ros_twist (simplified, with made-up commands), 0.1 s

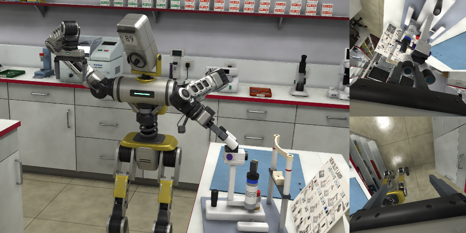R 300 -271 482, 0 0 -100, 0 -100 0, 110. L 527 407 358, -12 76 -64, -94 -29 -17, 29. Base. Camera 1999 475 846, -95 -16 -28, -18 98 4

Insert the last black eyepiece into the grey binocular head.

right_twist: {linear: {x: 0.000, y: 0.000, z: 0.000}, angular: {x: 0.00, y: 0.00, z: 0.00}}
right_gripper: {position: 0.110}
left_twist: {linear: {x: 0.001, y: -0.010, z: 0.010}, angular: {x: 0.00, y: 0.00, z: 0.00}}
left_gripper: {position: 0.000}
cmd_vel: {linear: {x: 0.000, y: 0.000}, angular: {z: 0.00}}
